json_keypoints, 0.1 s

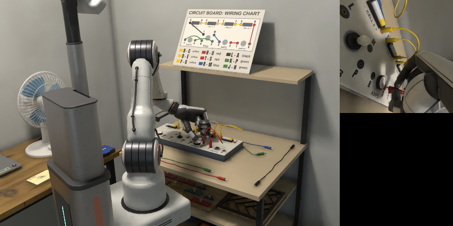R 526 192 815, -1 -71 -70, 100 -1 0, 0, tips 24 53 155, 26 80 157, 9 64 90, -14 61 80, -32 59 73. Camera -537 -967 1519, 56 75 -34, 79 -61 -5
{"arm": {"points": [527.0, 277.1, 899.1, 515.9, 192.0, 814.6, 535.9, 191.8, 814.6], "thumb": [24.0, 53.5, 154.7], "index": [26.2, 79.5, 156.8], "middle": [9.3, 64.2, 90.1], "ring": [-14.2, 60.9, 80.4], "little": [-31.5, 58.8, 72.9]}}

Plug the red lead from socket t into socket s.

{"arm": {"points": [526.4, 282.8, 897.4, 514.9, 197.8, 812.9, 535.5, 197.5, 812.9], "thumb": [25.5, 58.2, 152.7], "index": [26.9, 74.6, 154.6], "middle": [9.3, 63.8, 89.6], "ring": [-14.3, 61.2, 80.2], "little": [-31.0, 58.7, 73.0]}}
